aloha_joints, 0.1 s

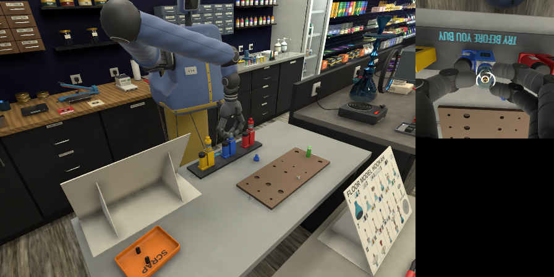R joints 113 23 -111 130 -68 8 92, 542 -29 122, 0 0 -100, -22 98 0, 18, tips 0 -22 158, 15 19 160, -15 18 160. Torso joints 688. Base. Camera 1379 -538 640, -80 37 -48, 44 89 -5
[1.970, 0.405, -1.945, 2.272, -1.185, 0.148, 1.609, 0.12, 0.000, -0.022, 0.158, 0.015, 0.019, 0.160, -0.015, 0.018, 0.160, 0.688, 0.000, 0.000, 0.000]

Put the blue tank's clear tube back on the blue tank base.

[1.970, 0.405, -1.945, 2.272, -1.185, 0.146, 1.609, 0.12, 0.000, -0.023, 0.158, 0.015, 0.020, 0.160, -0.015, 0.019, 0.160, 0.688, 0.000, 0.000, 0.000]
